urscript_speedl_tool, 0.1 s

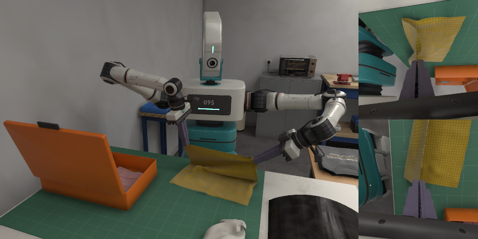R 22 489 1040, 19 98 5, -48 14 -87, 2. L 295 495 891, -66 64 40, -42 14 -90, 2. Base. Camera 629, 0 34 94, 100 1 0

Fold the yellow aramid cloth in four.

speedl(in_tool([-0.013, 0.096, 0.032, 0.13, -0.01, 0.02]), a=5) # right
rq_move(255) # right
speedl(in_tool([0.017, 0.094, 0.025, 0.14, 0.14, -0.08]), a=5) # left
rq_move(244) # left
set_base([0.000, 0.000, 0.00])
